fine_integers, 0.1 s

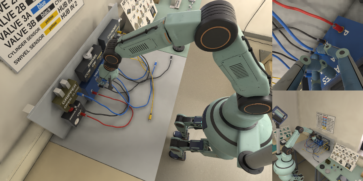R 615 57 118, 32 0 -95, 95 0 32, 17, tips 0 28 102, 11 1 143, -11 0 143. Base. Camera 312 435 787, 17 -49 -86, -94 -34 1
61455,5703,11805,20490,20426,3291,1726,0,2776,10152,1099,98,14310,-1109,38,14334,0,0,0

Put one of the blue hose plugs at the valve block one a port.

62003,5695,10808,20395,20413,3362,1334,0,2827,10195,-793,-115,13218,794,-148,13244,-7,-3,0
